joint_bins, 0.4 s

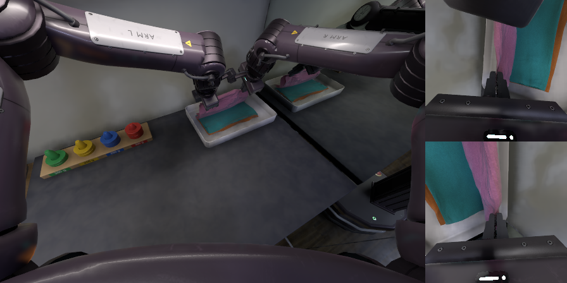R joints 112 23 -119 73 -53 1 28, 720 -135 103, 55 6 -83, 75 41 52, 2. L joints 122 6 -123 85 -60 0 104, 632 27 103, 55 6 -83, -75 -41 -52, 2. Torso joints 609. Base. Head 0 52. Camera 132 -1 492, 61 0 -79, 0 -100 0

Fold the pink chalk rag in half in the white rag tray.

127 132 126 137 120 129 129 3 122 129 132 135 128 129 136 0 128 128 128 128 128 128
